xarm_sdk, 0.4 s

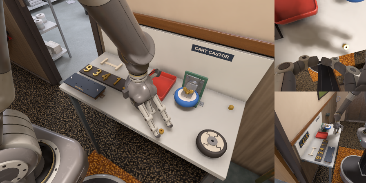R 403 -157 69, 2 -2 -100, -51 -86 1, 4, tips 0 -16 158, 30 124 157, 0 11 160, -30 125 157. Base. Camera 26 -304 597, 64 27 -72, 35 -93 -4
arm.set_servo_cartesian([403.3, -156.9, 69.2, 179.4, -1.7, -30.8])
arm.set_gripper_position(24)
arm.move_thumb(0.0, -16.3, 157.6)
arm.move_index(30.3, 124.0, 157.2)
arm.move_middle(0.0, 11.3, 159.6)
arm.move_ring(-30.3, 124.6, 157.0)
base.move(0.0, 0.0, 0.0)

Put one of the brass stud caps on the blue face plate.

arm.set_servo_cartesian([395.0, -180.2, 63.9, 177.4, -10.6, -40.7])
arm.set_gripper_position(152)
arm.move_thumb(0.0, -26.5, 157.6)
arm.move_index(30.3, 124.4, 156.9)
arm.move_middle(0.0, 24.2, 159.7)
arm.move_ring(-30.3, 125.1, 156.5)
base.move(0.2, 0.0, 0.0)
